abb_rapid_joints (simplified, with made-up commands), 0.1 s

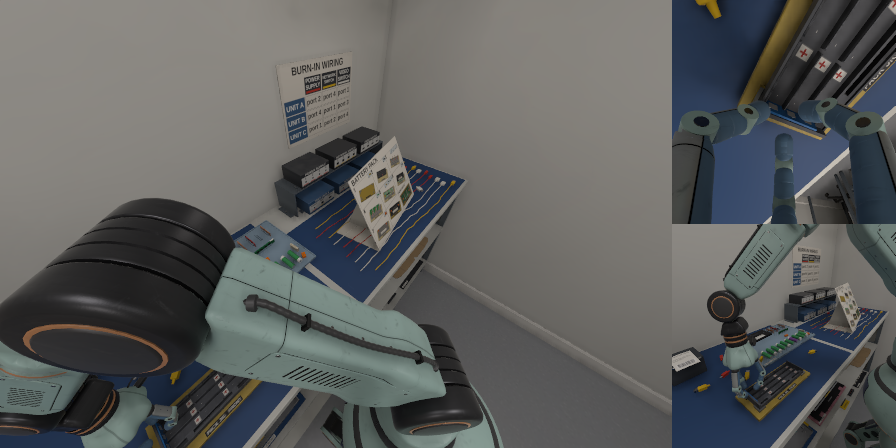R joints -44 36 97 0 48 -136, 329 372 52, -14 0 -99, -99 -1 14, 29, tips 0 -23 146, 20 12 146, -19 11 146. Torso joints 286. Base. Camera 26 149 680, 47 -53 -70, -75 -66 0
MoveAbsJ [-44.5,35.7,96.6,0.4,48.1,-136.2], v10, fine, tool0;
g_MoveTo 29.5;
Set_thumb [0.0,-22.6,146.2];
Set_index [19.9,11.7,146.5];
Set_middle [-19.5,11.2,146.2];
Set_torso [285.5];
Set_base [0.0,0.0,0.0];

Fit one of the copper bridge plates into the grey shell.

MoveAbsJ [-44.6,35.6,96.8,0.5,48.0,-136.1], v20, fine, tool0;
g_MoveTo 29.6;
Set_index [20.0,11.9,146.4];
Set_middle [-19.6,11.3,146.2];
Set_base [0.0,0.1,0.0];
